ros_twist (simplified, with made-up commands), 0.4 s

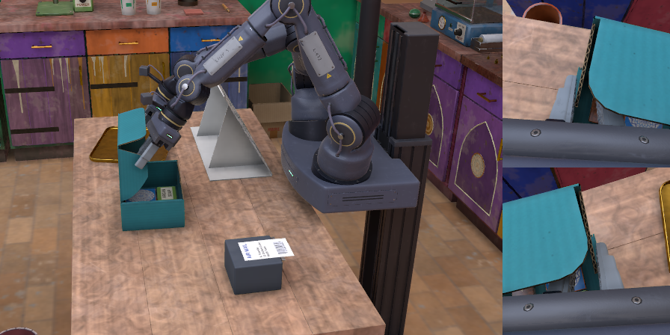R 592 -42 192, 61 -11 -78, -18 -98 0, 21. L 594 161 190, 62 9 -78, 14 -99 0, 21. Base. Camera 596 1724 923, -16 -89 -44, -99 17 2

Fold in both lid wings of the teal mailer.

right_twist: {linear: {x: -0.061, y: -0.011, z: 0.086}, angular: {x: 0.13, y: 0.11, z: 0.12}}
right_gripper: {position: 0.075}
left_twist: {linear: {x: -0.060, y: 0.013, z: 0.084}, angular: {x: -0.12, y: 0.12, z: -0.11}}
left_gripper: {position: 0.075}
cmd_vel: {linear: {x: 0.000, y: 0.000}, angular: {z: 0.000}}
